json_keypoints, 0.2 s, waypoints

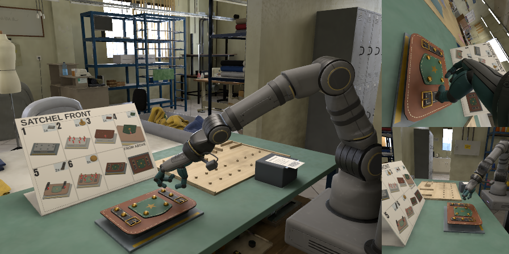R 416 395 86, 21 -5 -98, 66 74 10, 12, tips 14 22 91, 14 56 92, 5 37 62. Base. Camera -171 876 450, 70 -67 -24, -69 -72 -1
{"arm": {"points": [391.4, 401.1, 203.0, 405.4, 383.1, 84.1, 426.7, 407.0, 87.3], "thumb": [13.8, 21.7, 90.8], "index": [14.3, 56.3, 91.9], "middle": [5.5, 36.7, 62.4]}, "base": [0.0, 0.0, 0.000]}

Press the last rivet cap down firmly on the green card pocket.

{"arm": {"points": [374.6, 406.0, 202.8, 398.9, 379.3, 87.2, 423.0, 399.9, 92.0], "thumb": [13.7, 21.2, 91.1], "index": [14.1, 56.1, 91.9]}, "base": [0.0, -0.1, 0.000]}
